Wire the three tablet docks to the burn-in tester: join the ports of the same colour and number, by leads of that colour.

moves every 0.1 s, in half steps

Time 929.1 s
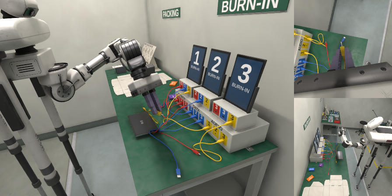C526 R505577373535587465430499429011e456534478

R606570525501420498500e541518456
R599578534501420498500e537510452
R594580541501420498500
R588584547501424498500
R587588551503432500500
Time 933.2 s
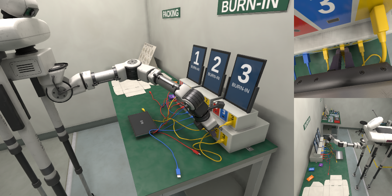C526 R563626398545588514529500404011e476558454

hold
hold
hold
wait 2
R493482496e500484500
R481462492500502500500e496466505
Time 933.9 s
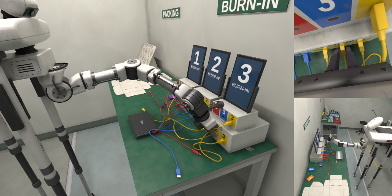C526 R562625398544588514529500404021e476557454

R469434485500510500500
R458418479500522500500
R450406472500542500500
R443406466501558498500e467450550
R435414460500568497500e465460552
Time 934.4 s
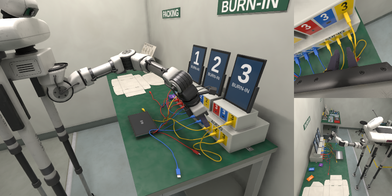C526 R551604392547588501502500400021e470545463

R424432453498570499500e467476550
R418480451498570499500e473506548
R421530451498570499500e483530540
R438578459498570499500e491564536
R457602470497566500500e497578526
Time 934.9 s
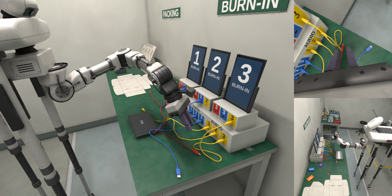C526 R532603380541587473444501417021e464548474

R476612483497552500500e500578516
R489604488498538499500
R497582495498520499500
R503560500
R512538507
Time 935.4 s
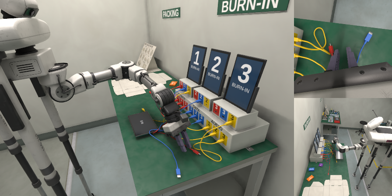C526 R529627377532586461422500437021e464565476

R521524509500500500500
R527514512
R530506511e504498495
R528502510
R525500510
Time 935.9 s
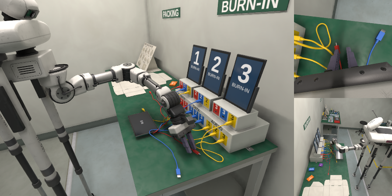C526 R535630380532587461422500437021e465567475

R522498508
R518500507
R512500505
hold
hold
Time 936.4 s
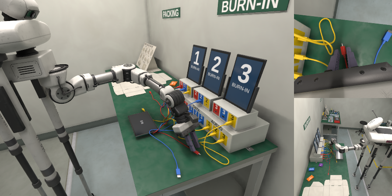C526 R540630381531587461422500437021e466568474

hold
R500500500495500509500
R503500500492502519500
R504500501491502524500
R504500498491500524500
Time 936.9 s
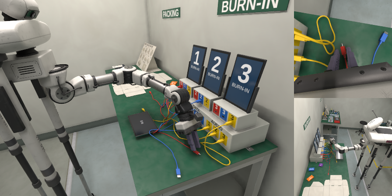C526 R540630382520588456423487438021e467571473

R504500498489500522500
R503502500489500522500
R501508498493500515500
R498512496
R495516496e501500498
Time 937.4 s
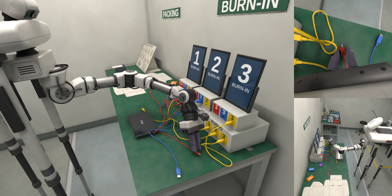C526 R540632381509587451425473439021e468576470

R497514497
R498512499
R501510498
hold
hold
R500508500500500500480
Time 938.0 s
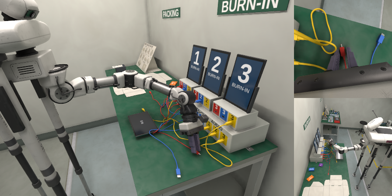C526 R540633381509587451425474439020e468576470

hold
hold
hold
hold
hold
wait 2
